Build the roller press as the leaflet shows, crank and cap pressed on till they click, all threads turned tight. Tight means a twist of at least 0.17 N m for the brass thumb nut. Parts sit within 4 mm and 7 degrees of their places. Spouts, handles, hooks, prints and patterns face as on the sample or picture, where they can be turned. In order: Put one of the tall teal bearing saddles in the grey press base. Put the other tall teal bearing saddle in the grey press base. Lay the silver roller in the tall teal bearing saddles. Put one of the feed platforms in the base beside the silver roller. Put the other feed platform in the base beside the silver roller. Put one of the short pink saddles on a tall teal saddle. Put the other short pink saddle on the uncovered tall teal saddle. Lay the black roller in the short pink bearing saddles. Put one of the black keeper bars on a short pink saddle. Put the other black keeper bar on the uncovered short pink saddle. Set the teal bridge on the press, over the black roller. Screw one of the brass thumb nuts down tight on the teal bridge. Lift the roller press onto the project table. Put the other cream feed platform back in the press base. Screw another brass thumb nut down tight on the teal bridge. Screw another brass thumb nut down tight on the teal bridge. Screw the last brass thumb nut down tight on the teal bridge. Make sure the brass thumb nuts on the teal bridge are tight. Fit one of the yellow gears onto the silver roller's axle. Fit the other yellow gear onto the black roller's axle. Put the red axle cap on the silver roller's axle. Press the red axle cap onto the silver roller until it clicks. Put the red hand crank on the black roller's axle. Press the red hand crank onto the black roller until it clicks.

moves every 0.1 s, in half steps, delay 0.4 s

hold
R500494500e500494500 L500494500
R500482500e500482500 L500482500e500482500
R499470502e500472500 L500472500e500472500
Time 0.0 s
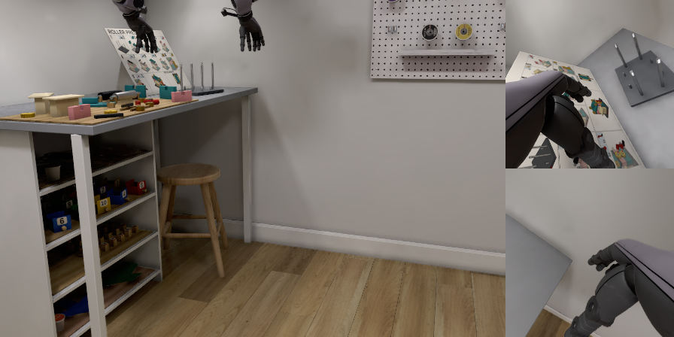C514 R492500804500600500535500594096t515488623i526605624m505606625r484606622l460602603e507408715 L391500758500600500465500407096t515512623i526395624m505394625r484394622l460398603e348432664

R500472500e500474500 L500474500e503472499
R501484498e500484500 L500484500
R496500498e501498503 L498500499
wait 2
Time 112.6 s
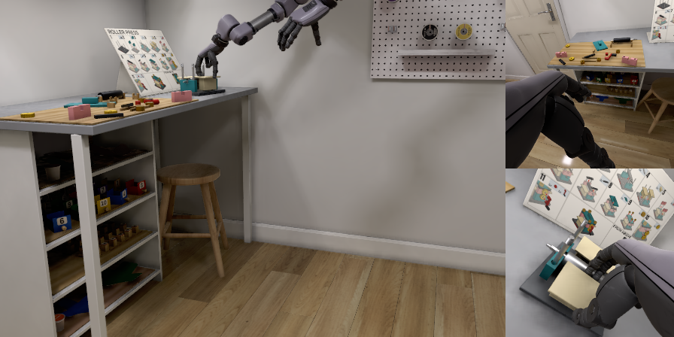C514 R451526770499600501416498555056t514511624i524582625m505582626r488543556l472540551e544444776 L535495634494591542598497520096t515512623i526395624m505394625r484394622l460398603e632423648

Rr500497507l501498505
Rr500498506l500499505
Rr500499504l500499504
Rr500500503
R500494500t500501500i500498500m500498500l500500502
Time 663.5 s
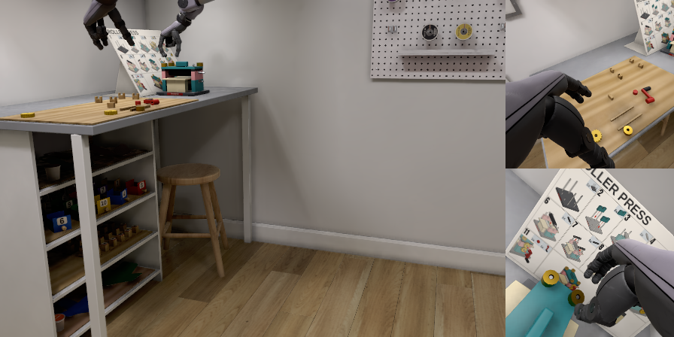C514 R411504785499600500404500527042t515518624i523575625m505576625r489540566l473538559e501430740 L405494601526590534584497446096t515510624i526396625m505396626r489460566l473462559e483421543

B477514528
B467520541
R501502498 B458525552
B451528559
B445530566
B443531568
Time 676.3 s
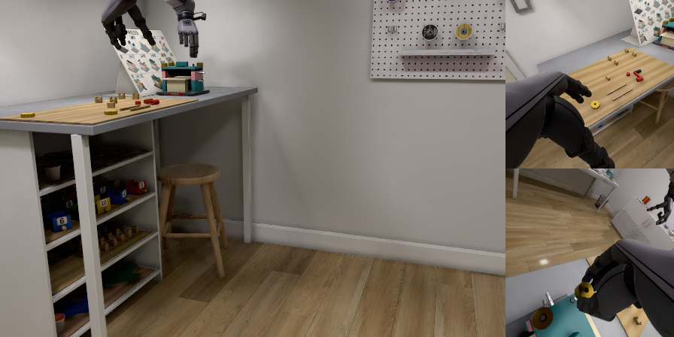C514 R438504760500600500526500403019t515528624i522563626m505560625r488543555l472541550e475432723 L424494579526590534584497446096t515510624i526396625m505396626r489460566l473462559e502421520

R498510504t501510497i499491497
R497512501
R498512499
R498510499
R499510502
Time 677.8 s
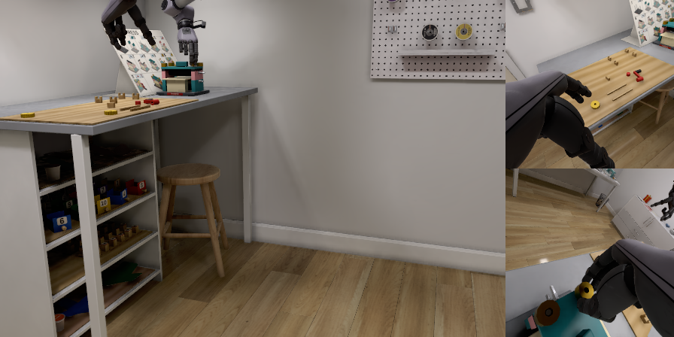C514 R437512760500600500526500403019t515527624i522563625m505560625r488543555l472541550e466430722 L424494579525591534584497446096t515510624i526396625m505396626r489460566l473462559e502421520

R504500502500610500500t502513497i499490497m500497499
R504500502499612502500t503514497i499489497m500496499
R502500501499612502500t503515496i499488496
R503500499499612502500
R503500499499608502500
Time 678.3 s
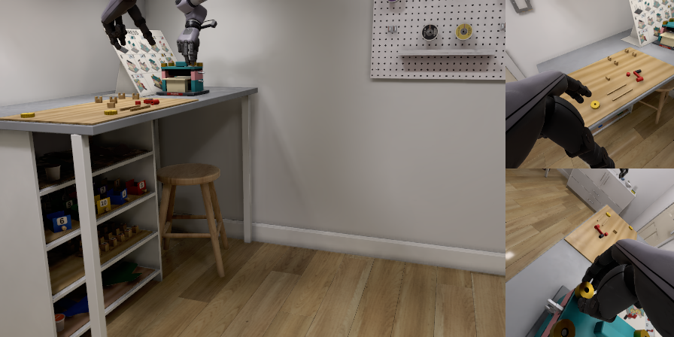C514 R437512760501600501465501406019t514528624i522564625m505561625r488543555l472541550e481431725 L423494578526590534584496446096t515510624i526396625m505396626r489460566l473462559e502421520

R504500497501596503500
R502500496501586503500
R502500496501582503500
R500500496502578501500
R499500497502580501500
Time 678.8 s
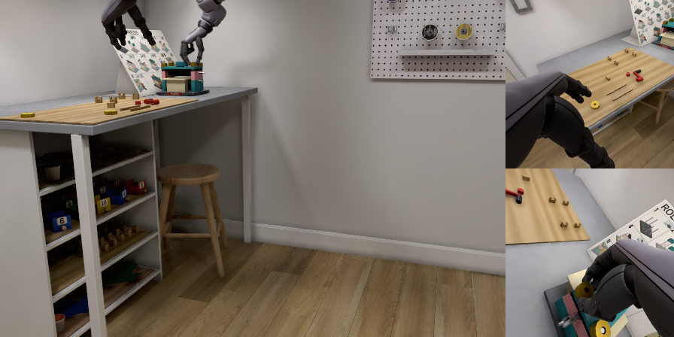C514 R437512761501600499402501479018t514528624i522563625m505561625r488543555l472541550e514426725 L423494579526590534584496446096t515510624i526396625m505396626r489460566l473462559e502421520

R499500497502584501500
R499500497502590501500
R497500496502600501500t504514496
R496500498500606500500
R496500498500610500500
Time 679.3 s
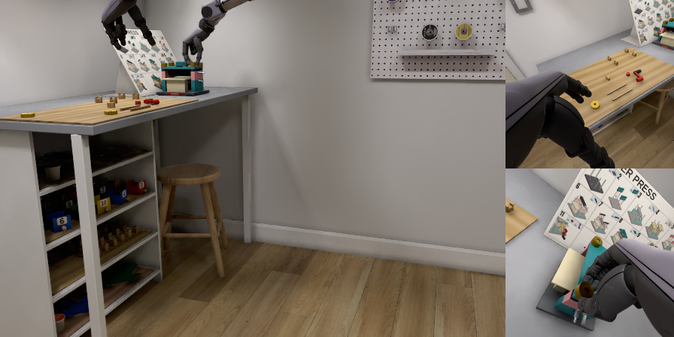C514 R438512761500600499413501550019t514528624i522563625m505561626r488543555l472541550e523433711 L424494579526591534584496446096t515510624i526396625m505396626r489460566l473462559e502421521

R496498498501612498500
R496498498501610498500
R496498500501614498500
R496498500501614498500
R495498502501612498500
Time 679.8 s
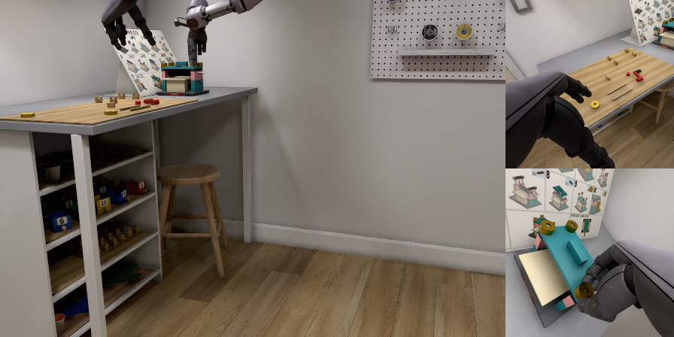C514 R438512760499600499490501599019t514528624i522563625m505560625r488543555l472541550e512445696 L424494579525591534584497446096t515510624i526396625m505396626r489460566l473462559e502421521

R495498502499614497500t503511498i499492498m500498499
R495498502499612497500t501503500i500498500m500499500
R496498503499602497500t500499500i500501500m500501500
R498498504499562497500
R499498502t501499500i500501500
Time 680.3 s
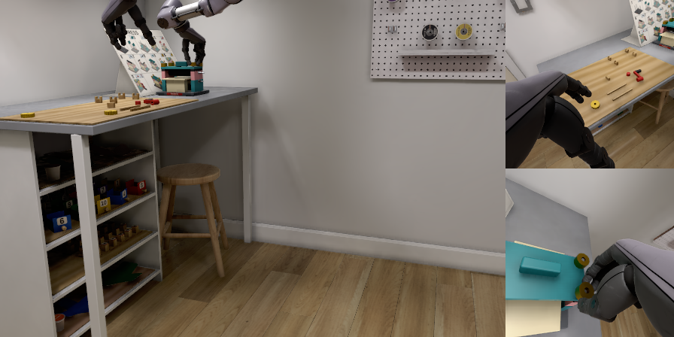C514 R438512760499600500580501560019t514528624i522563625m505560625r488543555l472541550e485449695 L424494578525591534584497446096t515510624i526396625m505396626r489460566l473462559e502421521

Ri500501500m500500499
Rt500497500i500503500m500502500
Rt500494500i501507500m500509499r500499503l500499503
Rt500494500i501507500m500513499r500497506l501497505
Rt501497500m500508500r500498508l501497505
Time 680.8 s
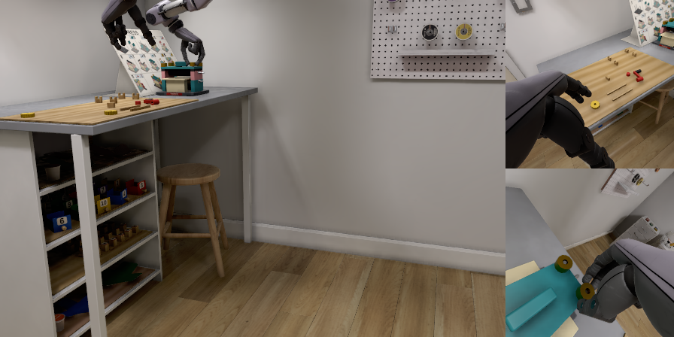C514 R438512760500600500600500506023t514526624i522565625m505563626r488543555l472541550e468443703 L424494578526590534584497446096t515510624i526396625m505396626r489460566l473462559e502421521

Ri500502500l500499505
R500498500500484500500i500501500m500499500r500500504l500500504
R500494500502442501500r500500503
R502492496502406501500
R502496496501392498500l500500501
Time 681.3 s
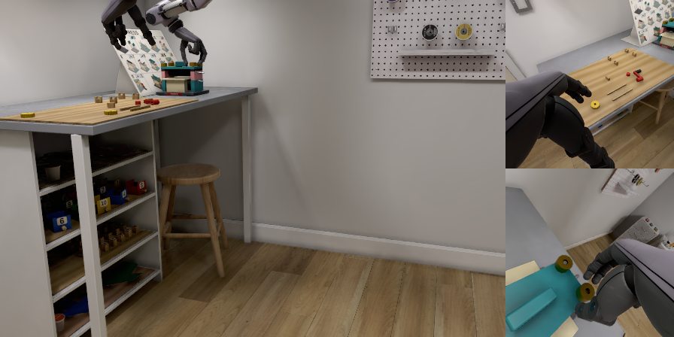C514 R437512760500600499600500506038t515520624i523572625m505575625r489540562l473538556e468443704 L424494579526590534584497446096t515510624i526396625m505396626r489460566l473462559e502421520

R500498500501390498500
R500500500502388501500
R503500499501386503500
R502498501500388500500
R499498502500390500500
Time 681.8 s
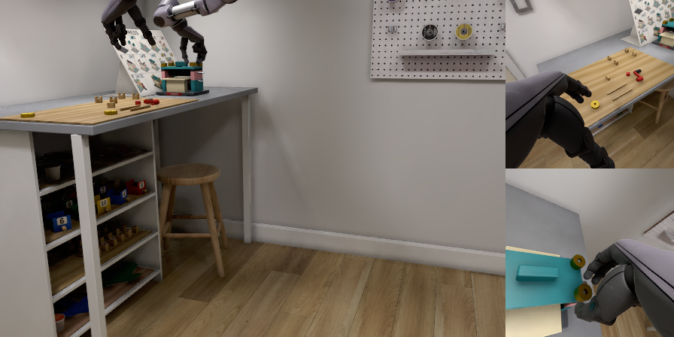C514 R437511760501600500574500568038t515520624i523573625m505574625r489540566l473538559e481448696 L424494578526590534584496446096t515510624i526396625m505396626r489460566l473462559e502421520

R498500499499390502500
R500500500498390504500
R502498501498392504500
R501498503499398502500
R499498502499406502500
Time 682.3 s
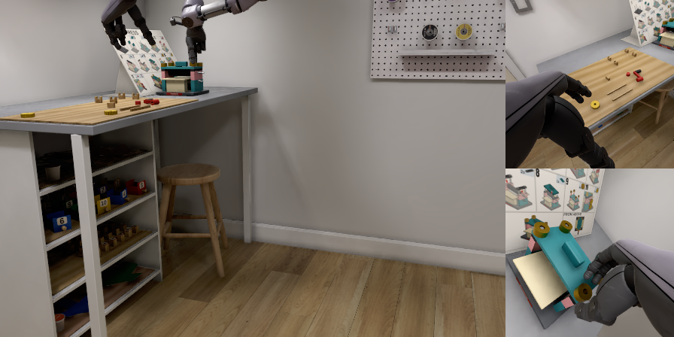C514 R437511760502600500480500598038t515520624i523573625m505574625r489540566l473538560e509446694 L423494579526590534584496446096t515510624i526396625m505396626r489460566l473462559e502421520

R499498502499414502500
R501498503499420502500
R501500503497420501500
R499498502497420501500
R497496501498414499500
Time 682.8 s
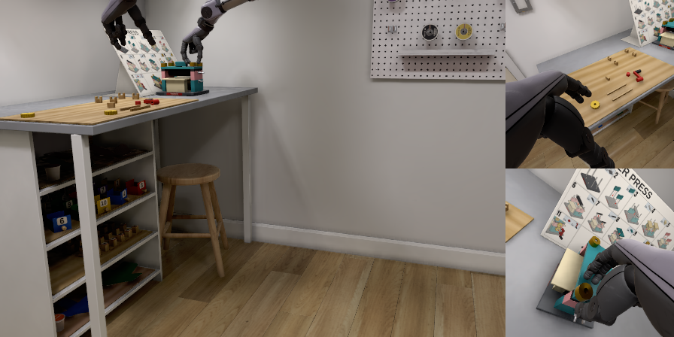C514 R437511760501600500409501542038t515520624i523573625m505574625r489540566l473538560e524433710 L424494579526590534584497446096t515510624i526396625m505396626r489460566l473462559e502421520

R497496501498406499500
R497496501497400501500
R498498499497392501500
R498498499498390499500
R498498499496390498500
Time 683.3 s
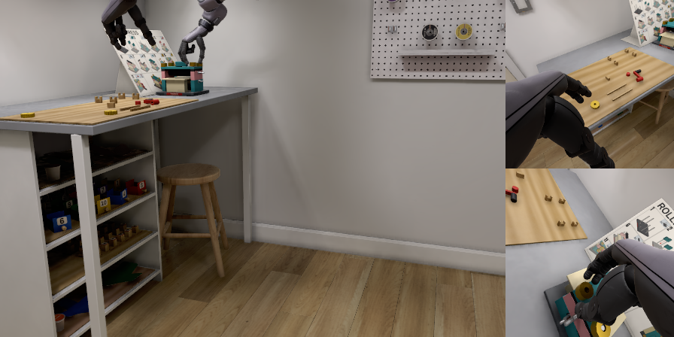C514 R438511760501600501406502467038t515520624i523573625m505574625r489540566l473538560e517425724 L424494579525590534584497446096t515510624i526396625m505396626r489460566l473462559e502421520

R498502499499390497500t500504500i500496500m500497500
R498506499499388497500t500505500i499495500m500495500
R497506496497410496500t500505500i499495500
R497500496498456495500t500504500i499494500m500495500
Rt500504500i499494500m500495500
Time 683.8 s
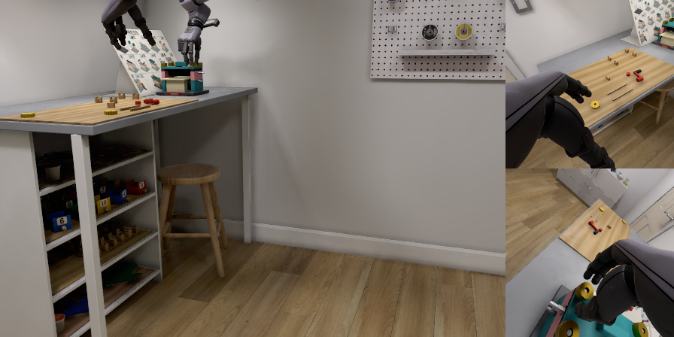C514 R438511761499600501476500403038t515520624i523573625m505574625r489540566l473538560e487430726 L424494579525591534584497446096t515510624i526396625m505396626r489460566l473462559e502421521

Rt500504500i499494500m500495500
R498500499500500500500t500504500m500495500
Rt500499500i500499499m500498500
Rt500506498i500495498m500498499r500500499l500500499
R500502500500526500500t501513497i499492498m500496498r500500497l500500497
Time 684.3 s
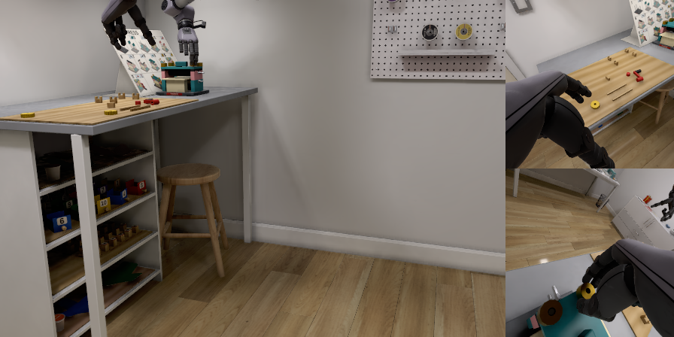C514 R438512760500600500526500404023t515527624i522564626m505566625r489540566l473538560e465430722 L424494579526590534584496446096t515510624i526396625m505396626r489460566l473462559e502421521

R499502502502568501500t501512497
R501502503502598501500r500500497l500500498
R502502501499610502500t501511497i499491497m500495498r500500497l500500498
R500500500499614502500t502513497i499490497m500494498l500500498
R500500500501614503500t502514496i499489497r500500497l500500498
R501500503501610503500l500500498
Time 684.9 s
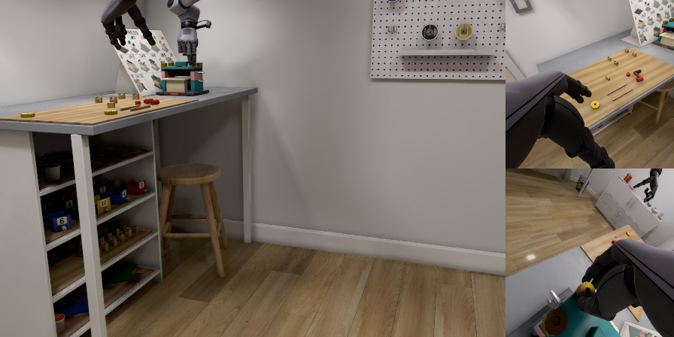C514 R437512760500600501495501400020t515529624i522564626m505564625r489540563l473538557e472430724 L424494579526590534584496446096t515510624i526396625m505396626r489460566l473462559e502421520

R501502503501608503500r500501497l500501498
R501502503501604503500l500501498
R502502501501590503500
R502502501501584503500r500501498l500501498
R502500501504580502500
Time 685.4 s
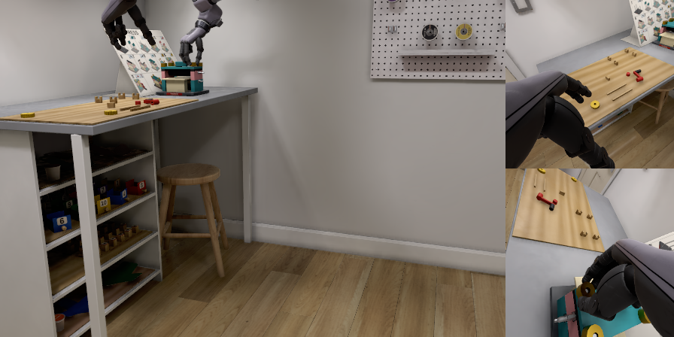C514 R437512760502600500412502452019t515529624i522564626m505563625r489541559l473538554e506428726 L424494578526590534584496446096t515510624i526396625m505396626r489460566l473462559e502421520

R502500501504578502500
R500502500502580501500
R500502500502588501500
R502500501503596499500
R502500501503604499500
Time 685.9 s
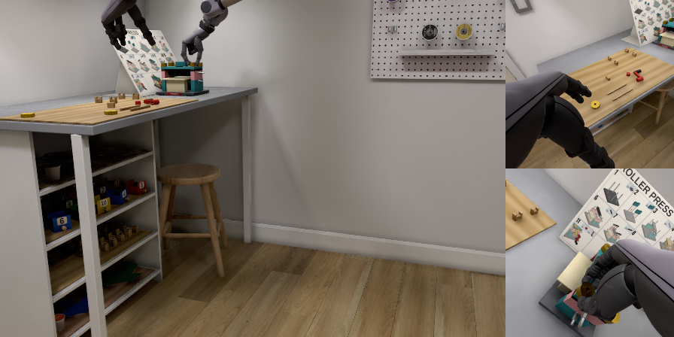C514 R437512760500600499405501530019t515529624i522564626m505563625r488542556l472540551e523430716 L423494578526591534584496446096t515510624i526396625m505396626r489460566l473462559e502421521

R501502503503606499500
R502502501501610498500
R502500501501612498500
R502500501501612498500
R502500501499614497500
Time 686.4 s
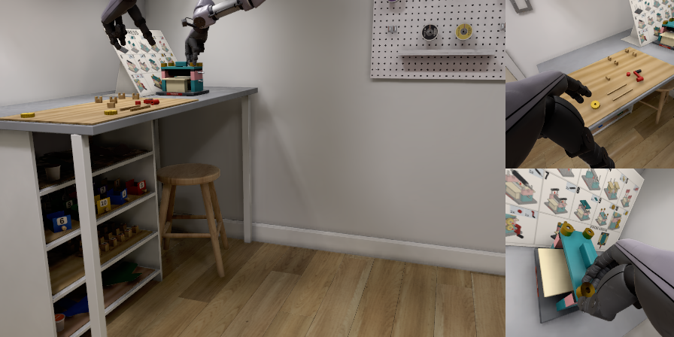C514 R437512760499600499461500592019t515529624i522563626m505563625r488542556l472540551e518442699 L423494578525591534584497446096t515510624i526396625m505396626r489460566l473462559e502421521

R500500500499612497500
R500500500499610497500r500501500l500501500
R501500498499612497500t501507498i500496498m500498499
R501500498498608499500t501500500i500501500m500501500r500499500l500499500
R501500498498582499500t500499500r500499500l500499500
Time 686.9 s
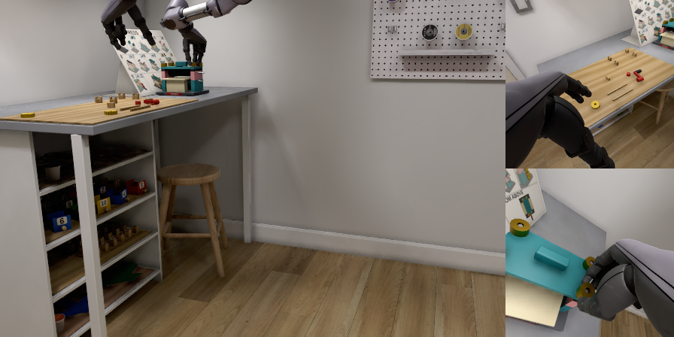C514 R437512760498600500559501581019t515529624i522563626m505563625r488542556l472540551e492449693 L423494579525591534584497446096t515510624i526396625m505396626r489460566l473462559e502421521

R500498500499538497500
Rt500499500i500501500m500501500
Rt500499500m500502500
Rt500495500i501505500m500505500r500500501l500500501
R500500500t500492500i501509499m500508500r500499505l500499504
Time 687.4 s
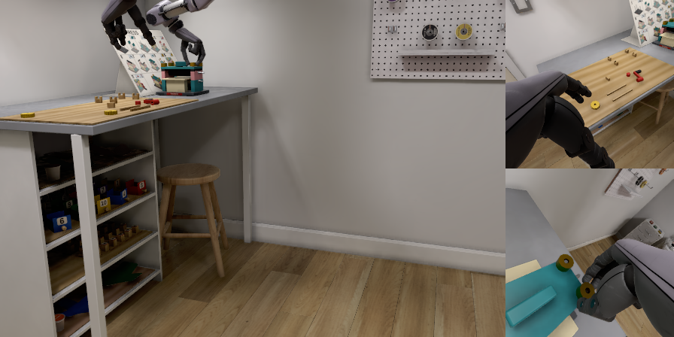C514 R437512760499600501600500506023t515527624i522565626m505564625r488542556l472539551e469444702 L423494579525590534584497446096t515510624i526396625m505396626r489460566l473462559e502421521

Rt500494500i501507499r500499506l501498505
Rt500498500r500499505l500498505
Rr500499505l500500504
R500498500499468502500r500499504l500500503
R502492501499424502500
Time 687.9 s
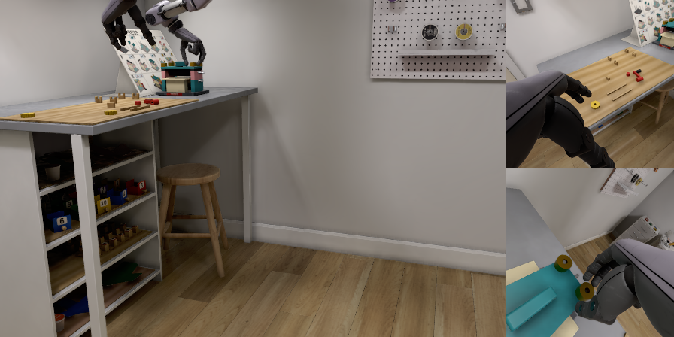C514 R437512760500600500600500506036t515521624i523572626m505571625r488541559l473539553e468443703 L424494579526590534584497446096t515510624i526396625m505396626r489460566l473462559e502421520

R504494497500396500500l500500501
R503496499500388500500r500500501
R500500500502388501500
R502500501502388501500
R500500500502386501500
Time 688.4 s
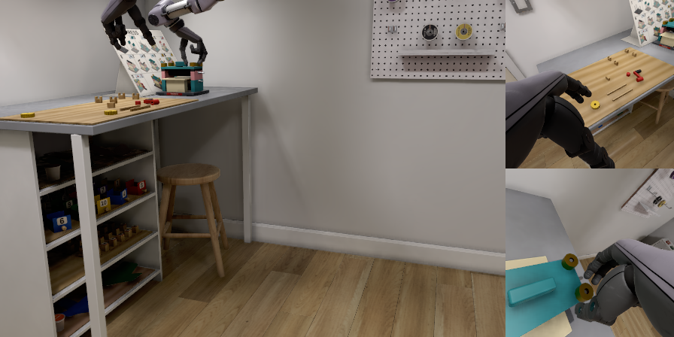C514 R438511760499600500592501540038t515520624i523574625m505573625r489540565l473537559e473446700 L424494579526590534584496446096t515510624i526396625m505396626r489460566l473462559e502421521

R499498502501388503500
R500500500501388503500
R502500501501388503500
R500498500499390502500
R499498502499390502500
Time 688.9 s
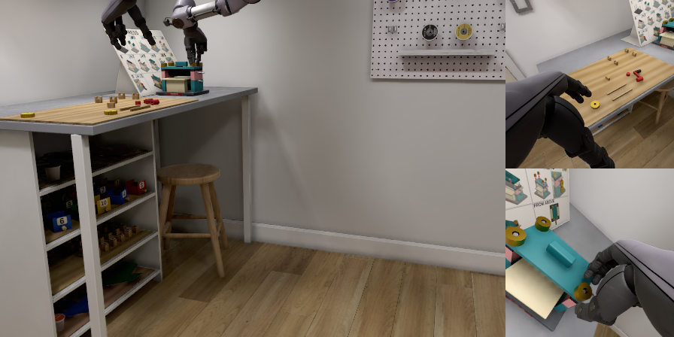C514 R438511760500600500513500599038t515520624i523574625m505573625r489540566l473538559e500449693 L424494579526590534584496446096t515510624i526396625m505396626r489460566l473462559e502421520

R499498502499398502500
R501498503501412503500
R499498502499420502500
R501500503497422501500
R498498504497422501500
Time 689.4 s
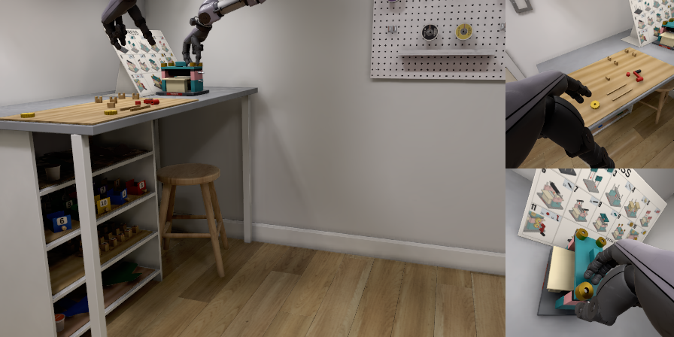C514 R438511760501600500423501563038t515520624i523574625m505573625r489540566l473538559e522437704 L424494579526590534584496446096t515510624i526396625m505396626r489460566l473462559e502421520

R499496502499420502500
R497496501499410502500
R497496501497404501500
R496496500497394501500
R497496501498390499500
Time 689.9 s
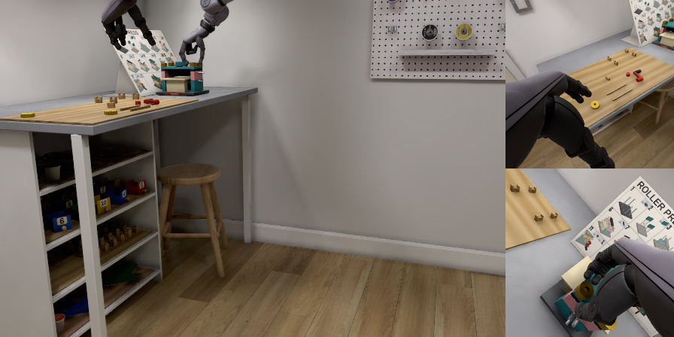C514 R438512760500600501400501494038t515520624i523574625m505573625r489540566l473538559e521426721 L424494579526590534584497446096t515510624i526396625m505396626r489460566l473462559e502421520

R498498499498390499500
R498498499499388497500t500501500m500499500
R498502499499390497500t500505500i500496500m500496500
R498508499499392497500m500495500
R497506496499424497500t500505500i500496500m500495500
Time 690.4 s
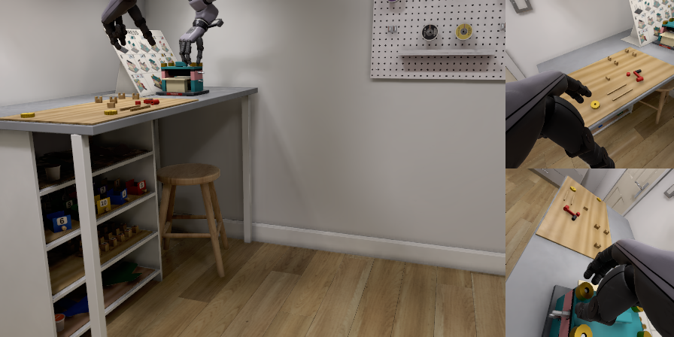C514 R438511761499600501445500416038t515520624i523574625m505573625r489540566l473538559e499429727 L424494579525591534584497446096t515510624i526396625m505396626r489460566l473462559e502421521

R497500496499466497500t500504500i500496500m500495500
Rt500504500i500496500m500495500
R498498499501500498500t500504500i500496500m500495500
Rt501500500i500496500m500500501
Rt500499500i500496500m500501500
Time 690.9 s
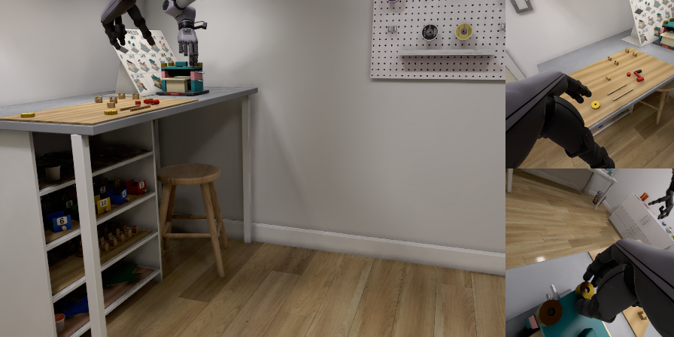C514 R437513760499600500526500403028t515526624i522569625m505567625r489540566l473538559e466430723 L423494578525591534584497446096t515510624i526396625m505396626r489460566l473462559e502421521

R500500500500504500500i500496500
R500502500500538500500t500505499i500499500m500497499
R501502503501580498500t500510498i500498499m500494498r500500498l500500499
R503500504501606498500t501510498r500500497l500500497
R502500501500610500500t502509498i500495499r500500497
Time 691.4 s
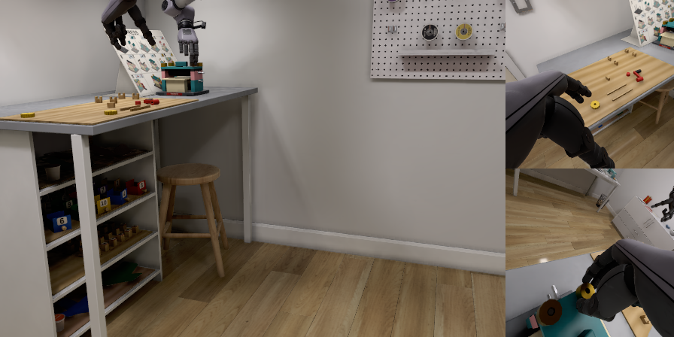C514 R438512760500600500526500404023t515526625i522564625m505565626r489540566l473538559e465430722 L424494579526590534584497446096t515510624i526396625m505396626r489460566l473462559e502421520

R502500501499610502500t502510497i499493498m500494498r500500497l500500498
R502500501501612503500t502511497r500500497l500500498
R502500501501610503500t501513496i499492497m500493497r500500497l500500498
R503500499501608503500t501514496i499491497m500492497r500500497l500500498
R503500499501598503500r500501497l500501498
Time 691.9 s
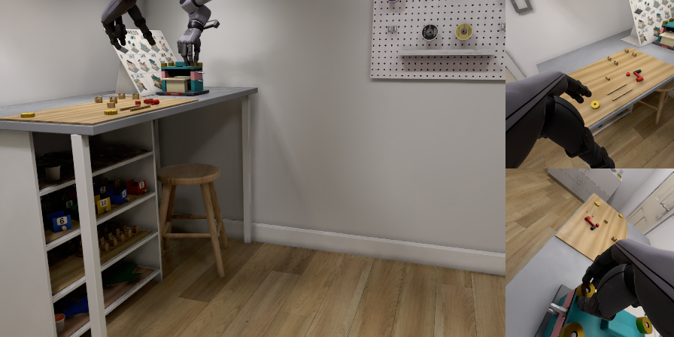C514 R437513760502600501450501413020t515529624i522565625m505563625r489540563l473538556e487431726 L423494579526590534584496446096t515510624i526396625m505396626r489460566l473462559e502421520

R502498501501590503500t502514496l500501498
R502500501501584503500r500501498l500501498
R502500501501580503500
R501498498502580501500
R501498498502582501500r500501499l500501499
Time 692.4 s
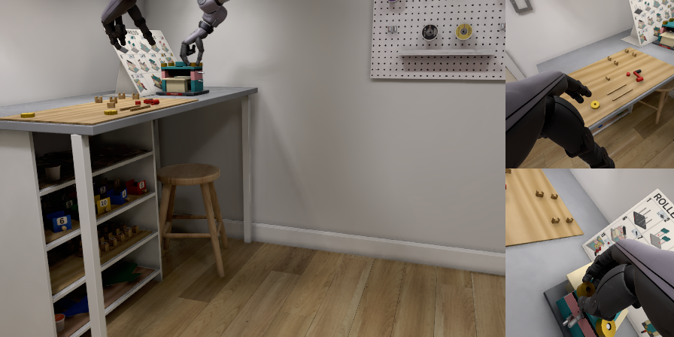C514 R438513760502600500400502491019t515530624i522564625m505563625r488541558l473538553e517427723 L423494579526590534584496446096t515510624i526396625m505396626r489460566l473462559e502421520

R500498500502590501500
R500500500503598499500
R500500500503606499500
R500498500503610499500
R500498500503614499500
